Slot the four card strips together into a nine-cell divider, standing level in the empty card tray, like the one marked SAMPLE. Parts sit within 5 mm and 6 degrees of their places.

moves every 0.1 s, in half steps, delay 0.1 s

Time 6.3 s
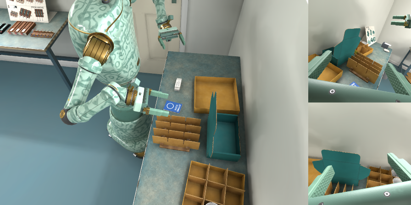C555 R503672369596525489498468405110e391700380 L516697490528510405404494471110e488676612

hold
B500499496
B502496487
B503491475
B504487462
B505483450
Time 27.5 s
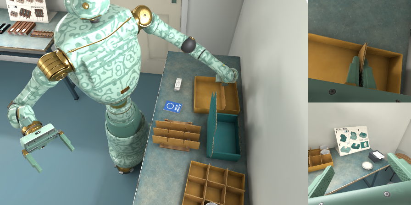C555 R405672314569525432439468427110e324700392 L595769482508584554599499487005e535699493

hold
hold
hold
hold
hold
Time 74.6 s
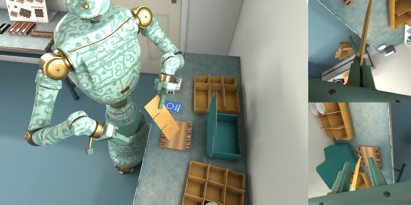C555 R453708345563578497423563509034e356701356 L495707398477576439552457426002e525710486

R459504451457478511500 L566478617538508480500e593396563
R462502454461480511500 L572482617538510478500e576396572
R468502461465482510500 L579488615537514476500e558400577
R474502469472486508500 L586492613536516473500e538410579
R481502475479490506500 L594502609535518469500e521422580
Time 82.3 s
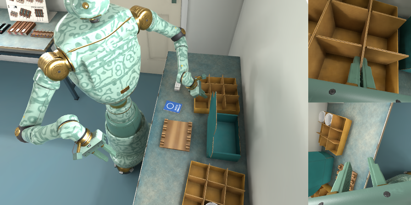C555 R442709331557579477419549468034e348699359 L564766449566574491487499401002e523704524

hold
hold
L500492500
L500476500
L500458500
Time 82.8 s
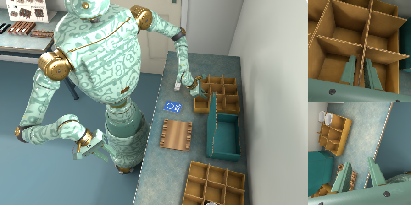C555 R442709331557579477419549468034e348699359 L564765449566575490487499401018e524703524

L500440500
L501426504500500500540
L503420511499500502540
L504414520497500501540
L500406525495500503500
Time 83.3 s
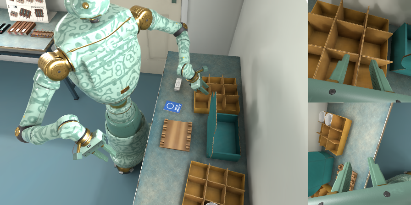C555 R442709331557579477419549468034e348699359 L564748451565575490487498401066e528694529

L486412519
L462426501
L450446486503498499500
L450456486505498497500
L458466493
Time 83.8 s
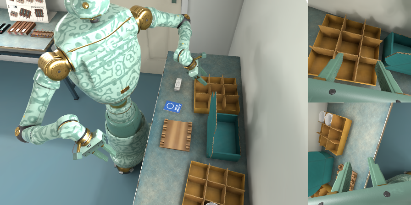C555 R442709331557579477419549468034e348699359 L556729452565575489487497401066e530690530

L469476499503500499500
L479484500503500499500
hold
hold
L500500500
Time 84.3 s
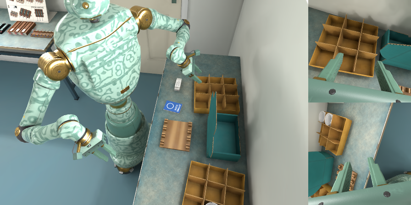C555 R442709331557579477419549468034e348699359 L550724452566575490487499401066e530693527

hold
hold
hold
hold
hold
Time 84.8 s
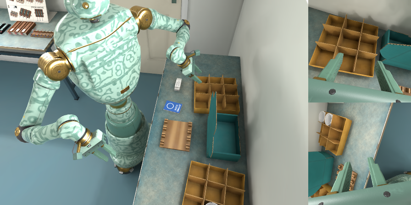C555 R442709331557579477419549468034e348699359 L550724452566575491487499401066e530694527

hold
hold
hold
hold
hold
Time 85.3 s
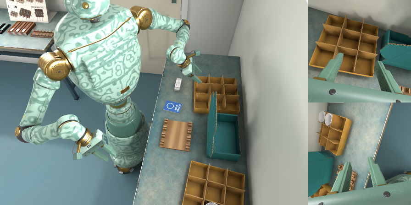C555 R442709331557579477419549468034e348699359 L550724452566575491487499401066e529694527

done
